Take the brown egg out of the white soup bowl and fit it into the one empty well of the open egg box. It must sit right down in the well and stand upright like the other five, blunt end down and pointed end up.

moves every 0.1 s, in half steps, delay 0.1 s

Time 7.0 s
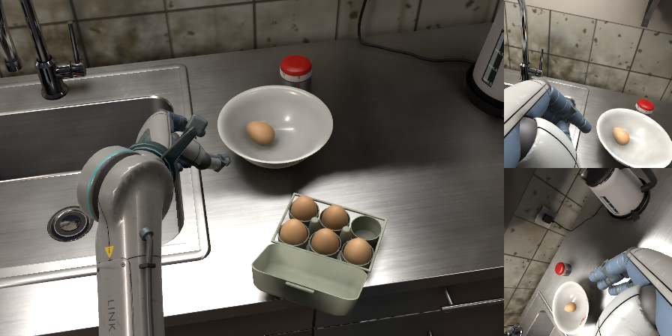C546 R576598395409523535541565564093t515490622i521603619m504605623r487605619l472601598e690596351 L484645399560568543553506416025t515483622i515422623m507464587r491469578l482468570e481655279

L511520558502526527500
L511522556504526527500
L511524556504526527500
L511526558502528527500
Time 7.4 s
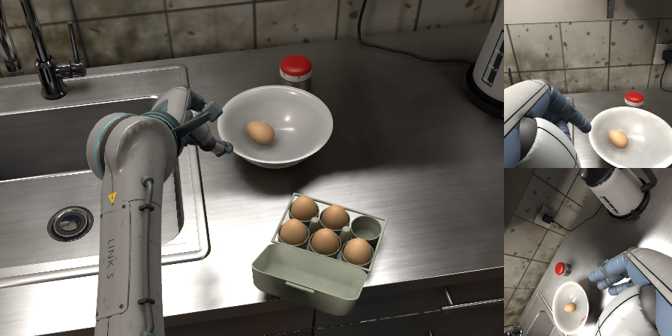C546 R576598395409523535541565564093t515490622i521603619m504605623r487605619l472601598e690596351 L486650411553578533533517407025t515483622i515422623m507464587r491469578l482468570e479642288

L513526559502528527500
L511526556502526527500
L511526556502526527500
L511528556502526527500
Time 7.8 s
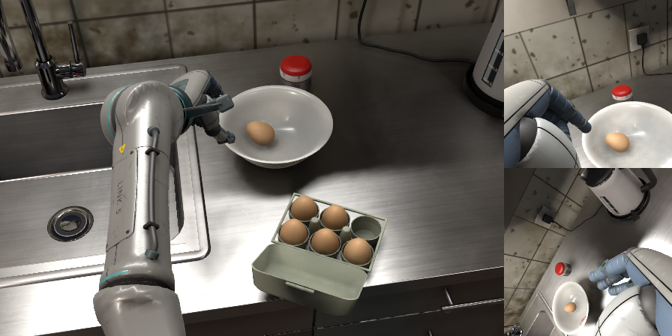C546 R576598395409523535541565564093t515490622i521603619m504605623r487605619l472601598e690596351 L488656423542588523509522403025t515483622i515422623m507464587r491469578l482468570e481629301

L513530557504526527500
L513530557504528527500
L511530556502526527500
L513532557502526527500
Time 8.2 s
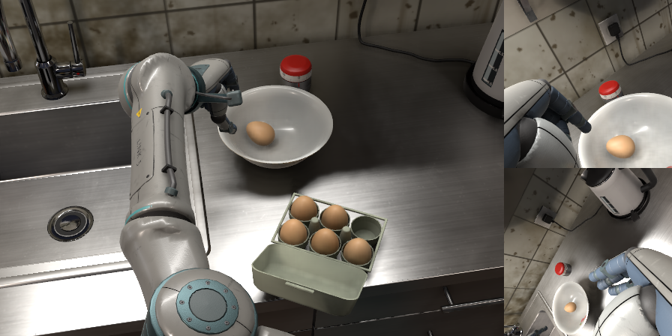C546 R576598395409523535541565564093t515490622i521603619m504605623r487605619l472601598e690596351 L490663435528594518484523404025t515483622i515422623m507464587r491469578l482468570e486624318

L513532557502526527500
L513534557502526527500
L511530548503524523500
L509522536501518518500
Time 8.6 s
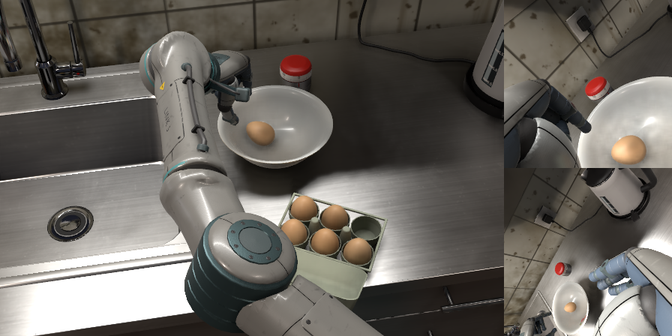C546 R576598395409523535541565564093t515490622i521603619m504605623r487605619l472601598e690596351 L492670448512598515461518410025t515483622i515422623m507464587r491469578l482468570e495626335

L503512521500510510500
L501504508501504504500
hold
hold
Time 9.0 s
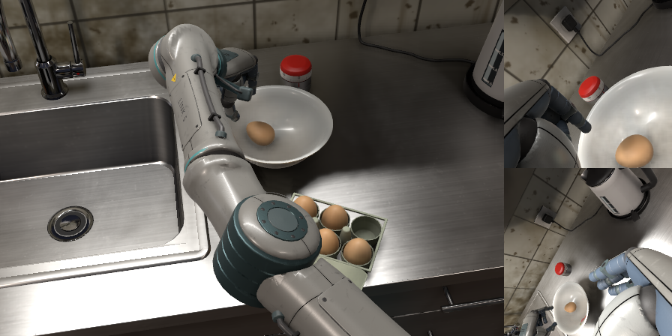C546 R576598395409523535541565564093t515490622i521603619m504605623r487605619l472601598e690596351 L493673452507599515454516413025t515483622i515422623m507464587r491469578l482468570e501629343

L500504500
L511524508497496506500
L520546515494494511500
L525556520494494511500
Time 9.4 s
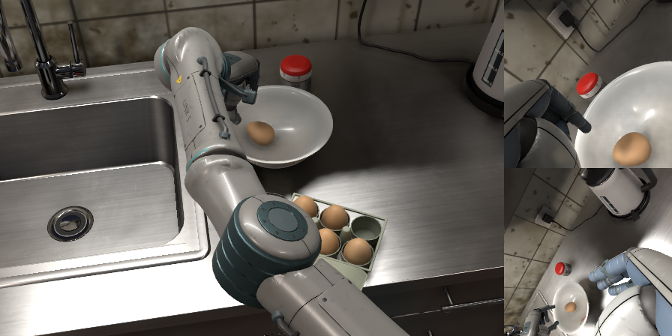C546 R576598395409523535541565564093t515490622i521603619m504605623r487605619l472601598e690596351 L494676453504599514455514412025t515483622i515422623m507464587r491469578l482468570e501629343

L523556520494494511500
L512550512
L505542505
L502532502
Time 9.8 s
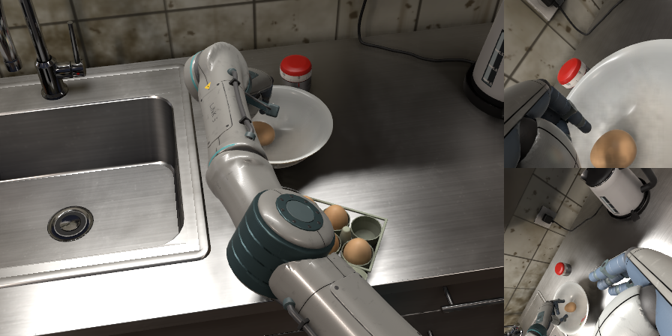C546 R576598395409523535541565564093t515490622i521603619m504605623r487605619l472601598e690596351 L498688456497599510457508410025t515483622i515422623m507464587r491469578l482468570e504632347

L502522502
L500512502
hold
hold
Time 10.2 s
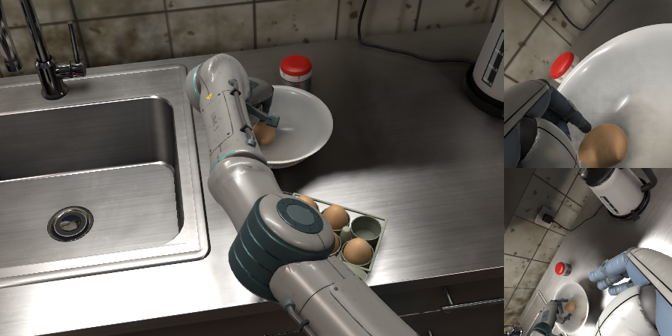C546 R576598395409523535541565564093t515490622i521603619m504605623r487605619l472601598e690596351 L498692456497599510457508410025t515483622i515422623m507464587r491469578l482468570e505634348

hold
L500502500500502502500i500501500
L502504500500504502500t500495499i500506500m500500498r500500498l501500499
Lt500496500i500505500m499500500r500500499l500499501
Lt500496500i500505500r499500500
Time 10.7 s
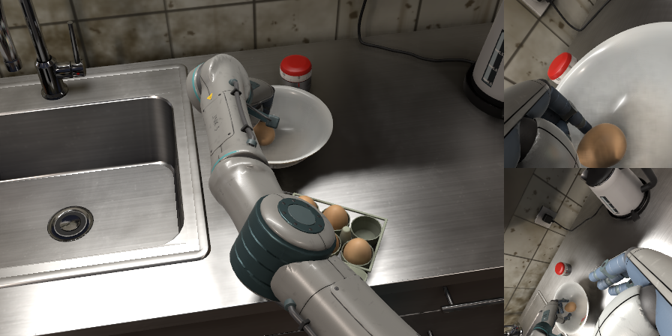C546 R576598395409523535541565564093t515490622i521603619m504605623r487605619l472601598e690596351 L498692456497599510456508411021t515481621i515425623m507464586r491469578l482468570e505635348

Lt500497501i500505500m500500501r500500501
Lt500497500i500505500
Lt500496500l501500500
Lt500496499i500505499m500500499r500500499
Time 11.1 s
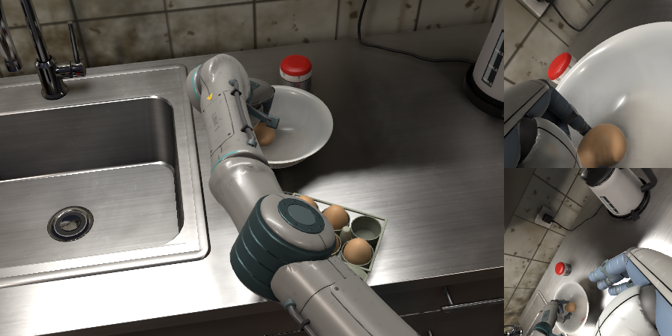C546 R576598395409523535541565564093t515490622i521603619m504605623r487605619l472601598e690596351 L498692456497599510456508411017t515478622i515429623m506464587r491469579l481467571e505635348

Lt501491498i501510499m500501497r500501496l501501497
Lt501486496i502514497m500502496l502501496
Li502514497m500502496r500501496
Lt501485496i502516497m500502496r500501496l502501496
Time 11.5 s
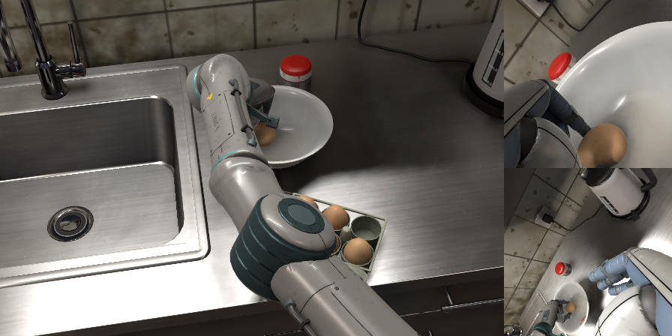C546 R576598395409523535541565564093t515490622i521603619m504605623r487605619l472601598e690596351 L498692456497599510456508411014t515477622i515431623m506465584r492469576l483469567e505635348

Lt501484496m500502496r500501496l501501496
Lm500501496r500501496l501501496
Li502516497m500501496r500501496l501501496
Lm500501496r500501496l501500497
Lm500501496r500501496l501500497
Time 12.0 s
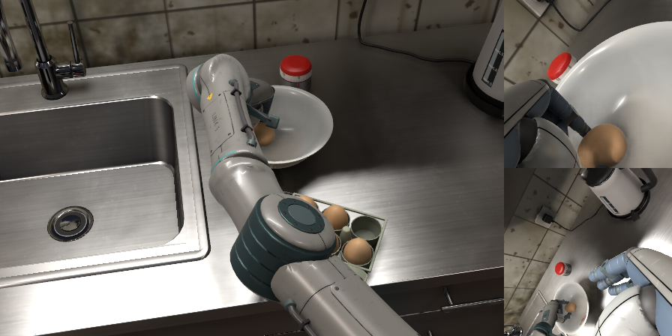C546 R576598395409523535541565564093t515490622i521603619m504605623r487605619l472601598e690596351 L498692456497599510456508411013t515477622i515432623m507467578r492471570l484470561e505635348

L500498500m500501496r500501496
L500496500m500501496r500500496l500499498
L500492500
L500486500m500500497r500500497l500499499
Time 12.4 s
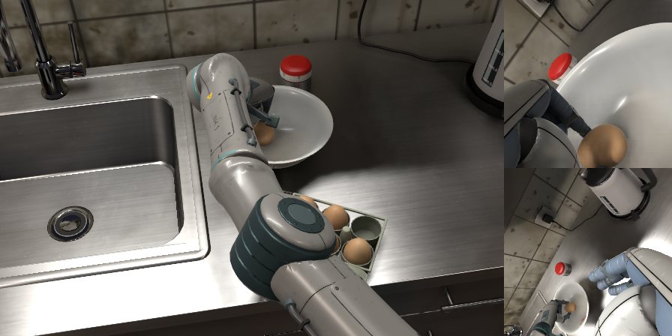C546 R576598395409523535541565564093t515490622i521603619m504605623r487605619l472601598e690596351 L498692456497599510456508411012t515477622i515432623m507468573r492472567l484470558e505635348

L500474500
L500464500m500499498r500500497
L500454500
L500448498
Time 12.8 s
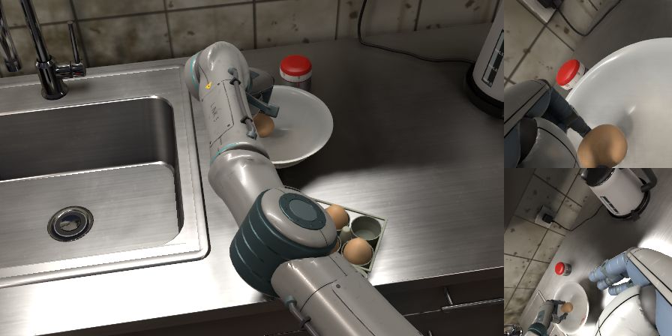C546 R576598395409523535541565564093t515490622i521603619m504605623r487605619l472601598e690596351 L498686456497599510456508411013t515477622i515432623m507468571r492472565l483469557e505632348

L500446498
L502450498
L502460500
L500474500
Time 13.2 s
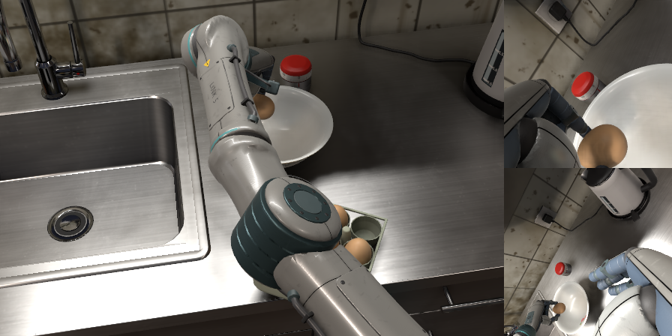C546 R576598395409523535541565564093t515490622i521603619m504605623r487605619l472601598e690596351 L498675456497599510456508411013t515477622i515432623m507467570r492472564l483469556e506628347

L500488500
hold
hold
hold
Le496512501
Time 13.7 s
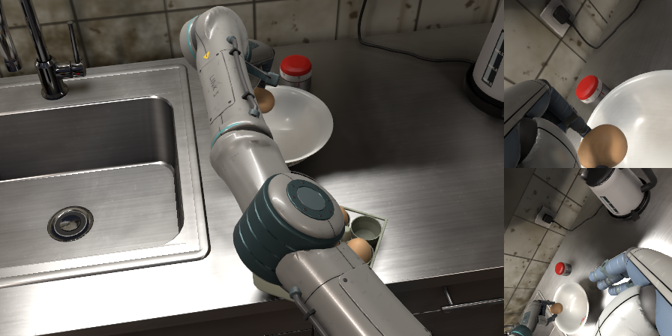C546 R576598395409523535541565564093t515490622i521603619m504605623r487605619l472601598e690596351 L498672456497599510456508411013t515477622i515432623m507467570r492472564l483469556e507626348

hold
Le494514501
Le494516501
L503498496500498502500
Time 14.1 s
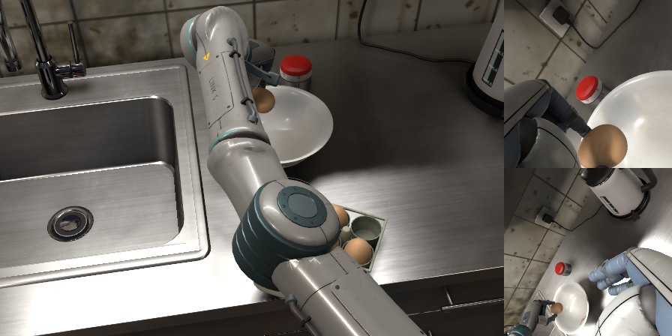C546 R576598395409523535541565564093t515490622i521603619m504605623r487605619l472601598e690596351 L498672456497599510455508411013t515477622i515432623m507467570r492472564l483469556e506629347

L512494486500496510500
L525490471501492518500
L535486455502486525500e459446437
L545486444503482531500
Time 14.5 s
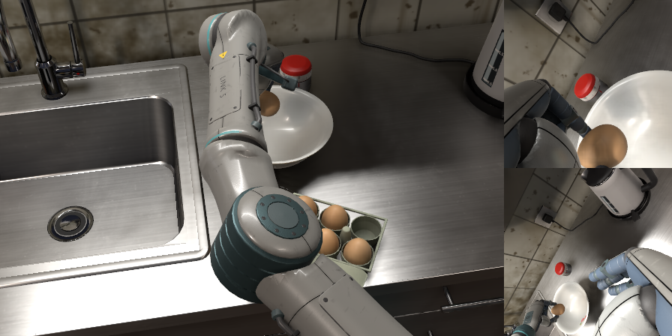C546 R576598395409523535541565564093t515490622i521603619m504605623r487605619l472601598e690596351 L501671452486599510459504409013t515477622i515432623m507467570r492472564l483469556e501625342

L547488443503482533500
L549492443503484533500
L549492445503484533500e517440472
L547494445503482533500
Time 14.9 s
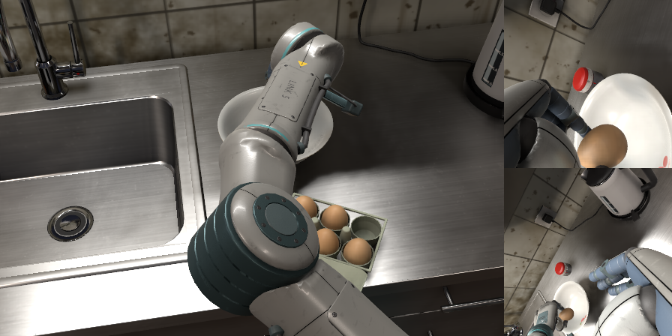C546 R576598395409523535541565564093t515490622i521603619m504605623r487605619l472601598e690596351 L511668439462592510471498404013t515477622i515432623m507467570r492472564l483469556e498610330

L547498445503482533500
L547500445503482531500
L547502445503482533500
L547506447501480533500e560462518
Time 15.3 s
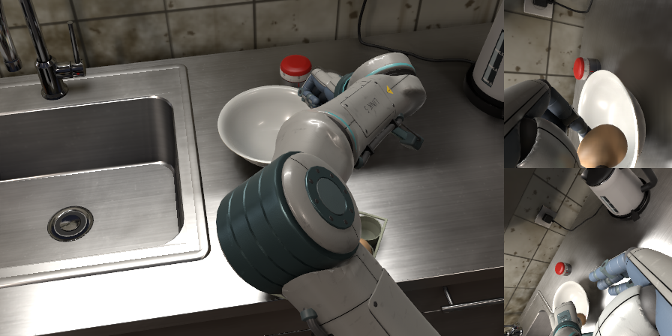C546 R576598395409523535541565564093t515490622i521603619m504605623r487605619l472601598e690596351 L520668426440580506485496401013t515477622i515432623m507467570r492472564l483469556e506598327

L549510447501480533500e565470524
L549512447503482533500e579468529
L547514447503482533500e594468531
L547518445503482533500e608476533
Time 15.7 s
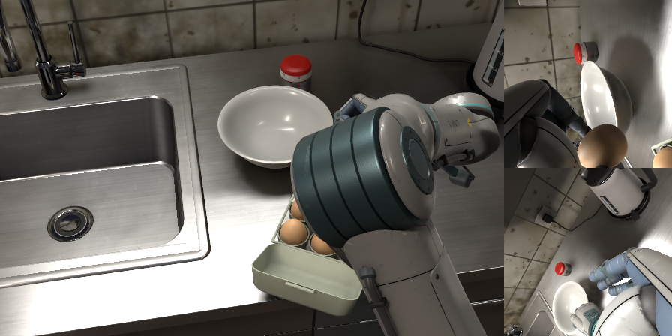C546 R576598395409523535541565564093t515490622i521603619m504605623r487605619l472601598e690596351 L529669414422562498500497400013t515477622i515432623m507467570r492472564l483469556e520590331

L549520445503482533500e615486530
L547520449501482531500
L536516461500486524500
L522512475499490516500
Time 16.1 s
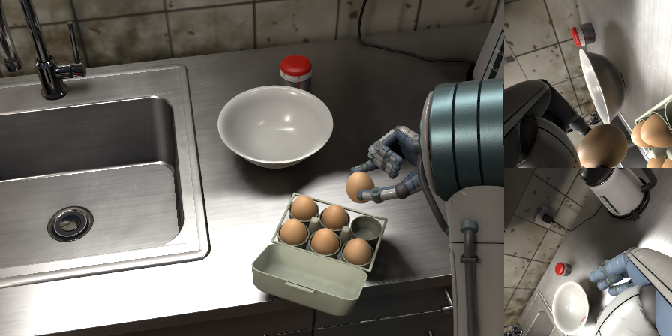C546 R576598395409523535541565564093t515490622i521603619m504605623r487605619l472601598e690596351 L538672402410542489512501401013t515477622i515432623m507467570r492472564l483469556e544586337

L510506487
hold
hold
hold
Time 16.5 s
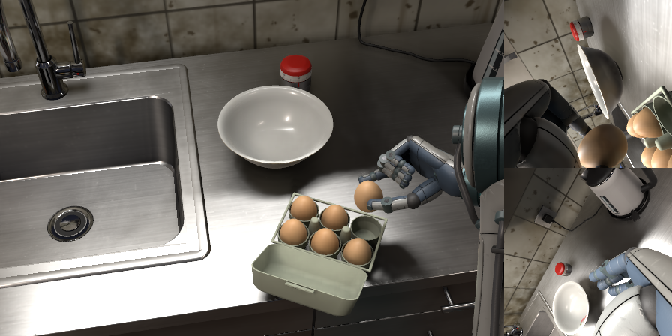C546 R576598395409523535541565564093t515490622i521603619m504605623r487605619l472601598e690596351 L540673400408538486516502401013t515477622i515432623m507467570r492472564l483469556e552587338

L504518499500500502500
L509534497502502502500e519518521
L506540499502502502500e518522525
L502540500e517524523
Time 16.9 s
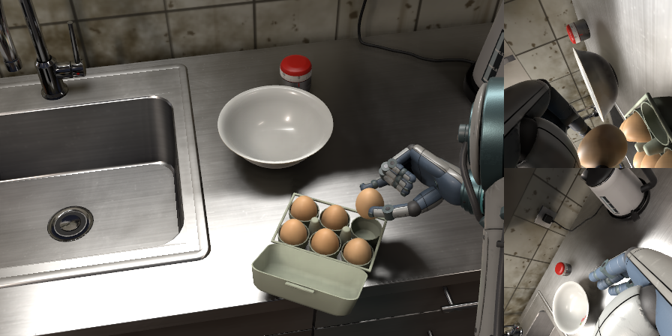C546 R576598395409523535541565564093t515490622i521603619m504605623r487605619l472601598e690596351 L541677400408537487515502401013t515477622i515432623m507467570r492472564l483469556e554589341

L502542500e515524523
L502540500e513524522
L500530500e510520516
L500520500e507514509
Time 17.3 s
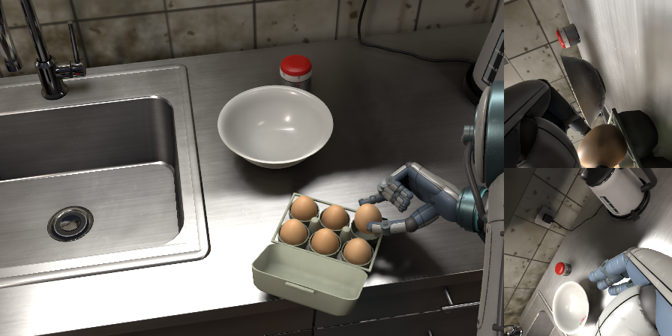C546 R576598395409523535541565564093t515490622i521603619m504605623r487605619l472601598e690596351 L541686400408536487515502401013t515477622i515432623m507467570r492472564l483469556e558594346

L500510498e503506505
hold
hold
L500500500
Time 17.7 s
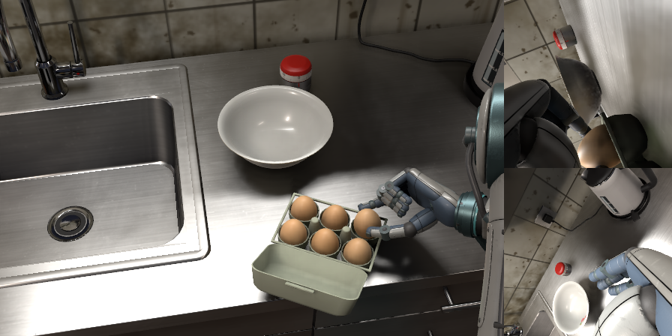C546 R576598395409523535541565564093t515490622i521603619m504605623r487605619l472601598e690596351 L541688399408536487515502401013t515477622i515432623m507467570r492472564l483469556e559595347

hold
L500504500
L500508500
L500508500
L500508502
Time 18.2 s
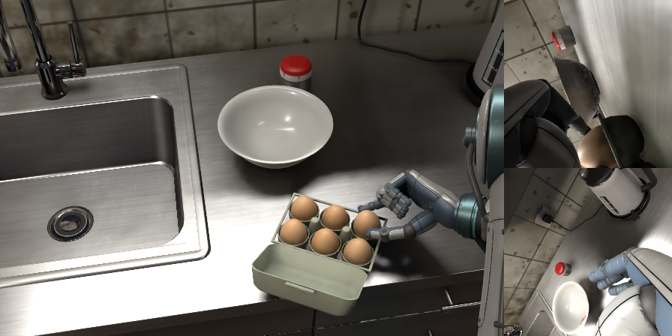C546 R576598395409523535541565564093t515490622i521603619m504605623r487605619l472601598e690596351 L541689399408536487515502401013t515477622i515432623m507467570r492472564l483469556e559596347

L500508502
L500508500
L500508500
L500510500
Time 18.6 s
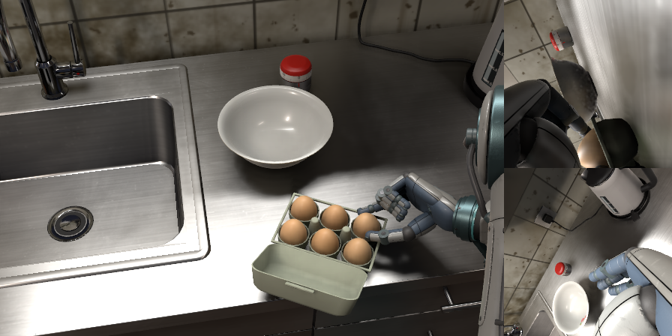C546 R576598395409523535541565564093t515490622i521603619m504605623r487605619l472601598e690596351 L541691400408536487515502401013t515477622i515432623m507467570r492472564l483469556e560597348

L500510500
L500510500
L500498500
hold
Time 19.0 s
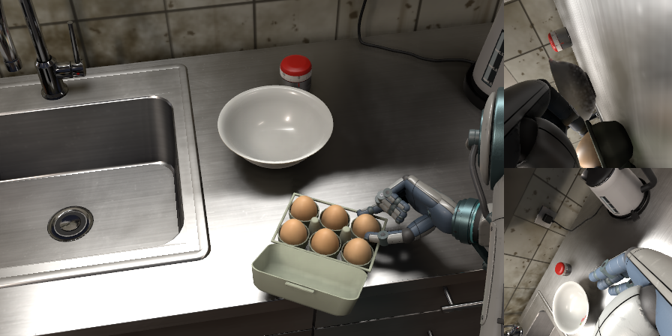C546 R576598395409523535541565564093t515490622i521603619m504605623r487605619l472601598e690596351 L541692400408536487515503401013t513477622i515431623m507467570r492472564l483469556e561598349

hold
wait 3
Lt501491498i501508499r500500499
L500500498t499500500i500499500r500500499
Lt500502500i500498500r499500500
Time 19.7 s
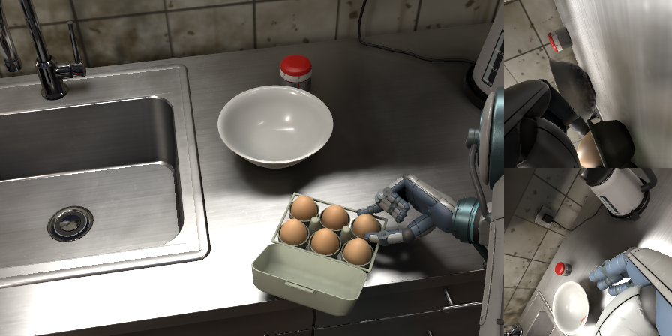C546 R576598395409523535541565564093t515490622i521603619m504605623r487605619l472601598e690596351 L541692400408536487515502401013t514477622i515431623m507467570r492472564l483469556e560598349

Lt500504500i500497500r499500500
Lr500500499
Li500498500r501500500
hold
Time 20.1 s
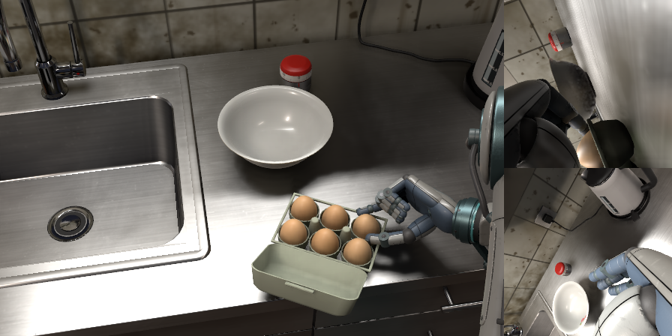C546 R576598395409523535541565564093t515490622i521603619m504605623r487605619l472601598e690596351 L541692400408536487515502401018t514480622i515428623m507467570r492472565l483469557e560598349

Lt500499500
hold
Lr499500499
L500500498
hold
L498496498501494496500
L496490499504482486500
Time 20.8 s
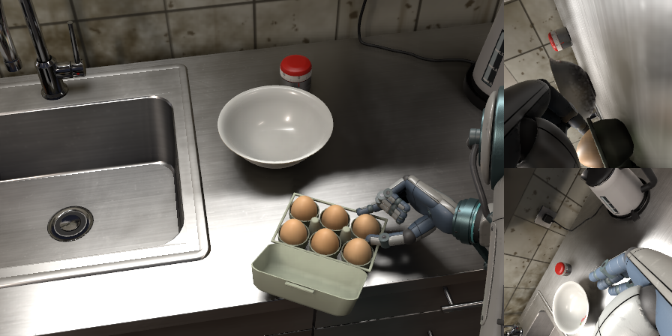C546 R576598395409523535541565564093t515490622i521603619m504605623r487605619l472601598e690596351 L541692399408537487515502401018t514480622i515427623m507467570r492472565l483469557e561598348

L494486501507474481500
L494486501507472479500i500499500m500500501r500500501l500500501
L493490503507472479500t501500500m500498505r500500504l500500502e472494498
L495496503505474479500t501499500m500498510r499498509l499500509
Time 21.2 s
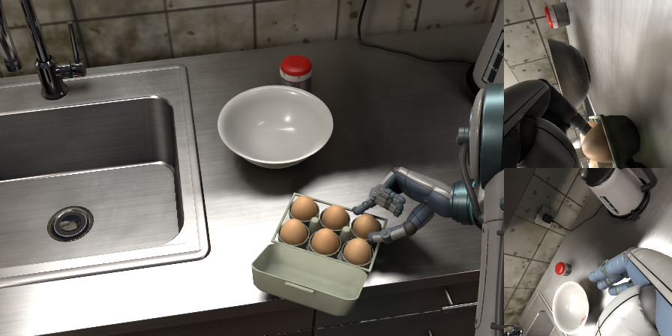C546 R576598395409523535541565564093t515490622i521603619m504605623r487605619l472601598e690596351 L540690399418550472534504406018t514480622i515426623m507467571r492472566l483469557e557595347

L495502503505472479500m500499506l500500506
L497504504507472479500m499498509r499498508l500499509
L498506502504480485500i500501500m499498507r500499503l500499506
L498502500501490492500m500499506r500499503l500499506
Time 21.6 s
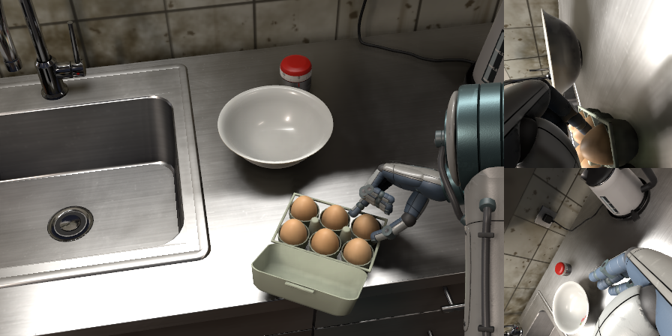C546 R576598395409523535541565564093t515490622i521603619m504605623r487605619l472601598e690596351 L540690399434563460553501415019t515479622i515425623m506465581r491470576l483469566e552595347

L500500500m500499503l500499502
Lm500499502l500499502
hold
L500500502
L501502504
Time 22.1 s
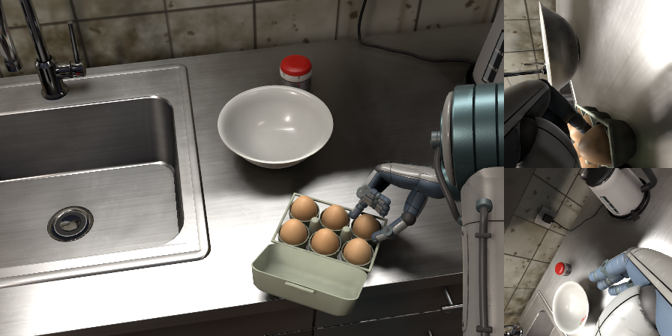C546 R576598395409523535541565564093t515490622i521603619m504605623r487605619l472601598e690596351 L540691399436565458555500416019t515479622i515426623m506464586r491469578l482468570e551595347

L503504505t500495500i500507500l500500501
L501502504
L500500502i500507500
Lt501496499
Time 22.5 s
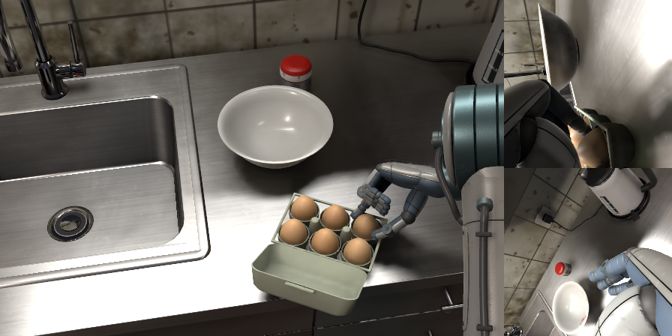C546 R576598395409523535541565564093t515490622i521603619m504605623r487605619l472601598e690596351 L540691400436565458555500416016t514477622i515430623m506464586r491469578l482468570e552596348

Lt502490497i502509498m500501497r500501497l501500498
Lt502484495i502515497m500502496r500501496l501501496
Lt502484495i502516497m500502496r500501496l502501496
Li502515497m500502496r500501496l502501496
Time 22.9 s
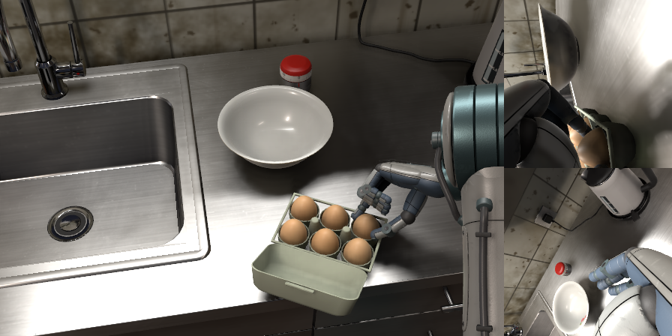C546 R576598395409523535541565564093t515490622i521603619m504605623r487605619l472601598e690596351 L540691400436565458555500416013t515476622i515432623m506465583r491469576l483469567e552596348

Lt502485496m500502496r500501496l501500496
Lm500501496r500501496l501501496
Lm500501496r500501496l501501496
Lm500501496r500501496l500500496
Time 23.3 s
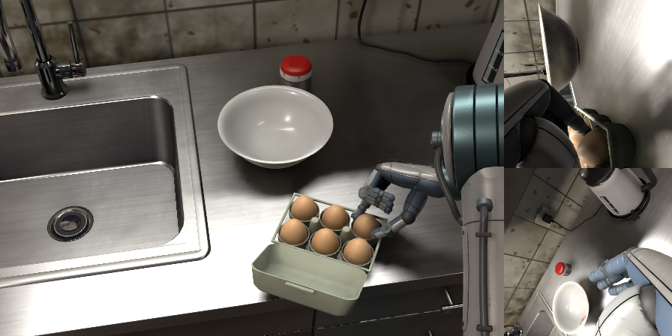C546 R576598395409523535541565564093t515490622i521603619m504605623r487605619l472601598e690596351 L540691400436565458555500416012t514476621i515432623m506467579r492471572l484470562e552596348

L502498500m500501496r500501496
L502494500m500501496r500501496
L500490500m501501496r500500496l500499498
L502486500501500508500e508500499
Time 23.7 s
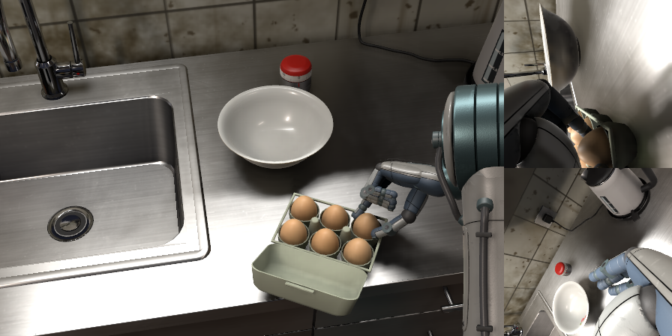C546 R576598395409523535541565564093t515490622i521603619m504605623r487605619l472601598e690596351 L540690400436565458555500416011t515476622i515432623m507468574r492472567l483469558e552595348

L506486501499500520500t501485496m500500497r500500497
L508490501496500528500
L508494499495500532500m500499498r500500497e550524514
L508498499496500524500e532524513
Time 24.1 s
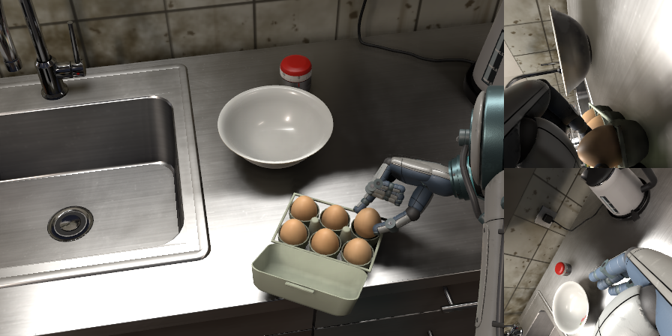C546 R576598395409523535541565564093t515490622i521603619m504605623r487605619l472601598e690596351 L541687400427553457554507416011t515476622i515432623m507468571r492472565l483469556e558597348

L502500500498500510500e513512506
Le504502503
hold
hold
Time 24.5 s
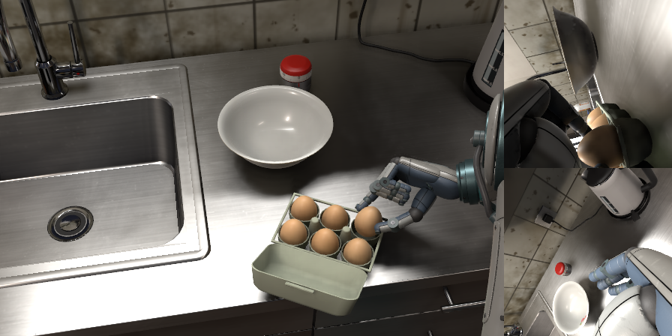C546 R576598395409523535541565564093t515490622i521603619m504605623r487605619l472601598e690596351 L541687400423547457553510416012t515476622i515432623m507467570r492472564l483468556e562600350

L502500498504500501500
L502502498508500501500e496500499
L501502496510500500500e489502502
L501504496512500500500e491502503
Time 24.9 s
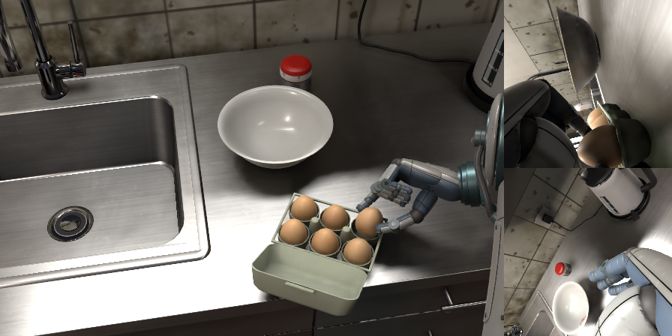C546 R576598395409523535541565564093t515490622i521603619m504605623r487605619l472601598e690596351 L542687400423548459553514417012t515476622i515432623m507467570r492472564l483468556e562600350

L502504498510500502500
L502508498e491508507
L502508500e482510509
L500510500e484510510
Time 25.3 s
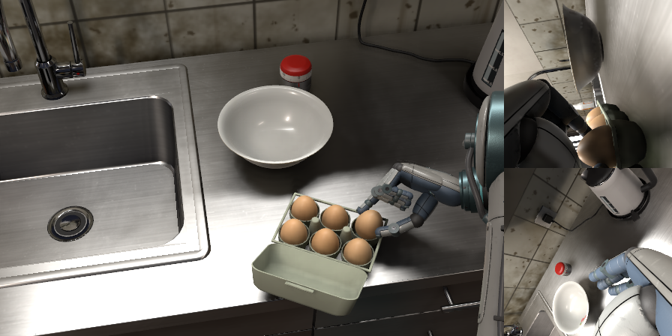C546 R576598395409523535541565564093t515490622i521603619m504605623r487605619l472601598e690596351 L542688399422550461553519417011t515476621i515432623m507467570r492472564l483468556e561601351

L500510500e491508507
L500510500
L502510500
L502496500
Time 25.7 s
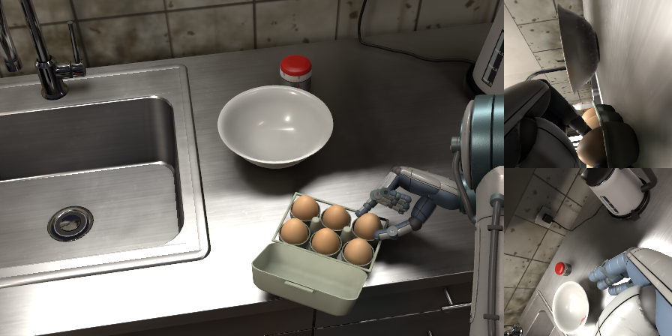C546 R576598395409523535541565564093t515490622i521603619m504605623r487605619l472601598e690596351 L542690399422550461553519417011t514475621i515431623m507467570r492472564l483468556e559603352

hold
hold
hold
hold
